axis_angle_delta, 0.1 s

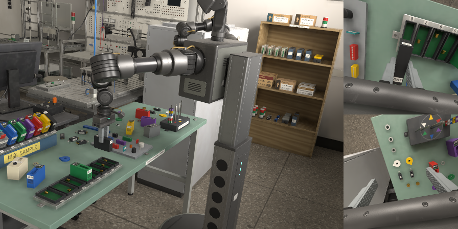R 496 -376 312, -1 0 -100, -13 99 0, 110. L 337 465 121, 0 0 -100, -13 99 0, 23. Base. Camera -720 1555 761, 51 -80 -31, -82 -56 9

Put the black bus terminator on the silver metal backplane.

right position: -0.1 0.0 0.0
left position: -3.3 0.3 -2.3; rotation: -0.73 -0.07 -0.68 0.7; gripper: 1.5
base: 0.0 0.0 0.0
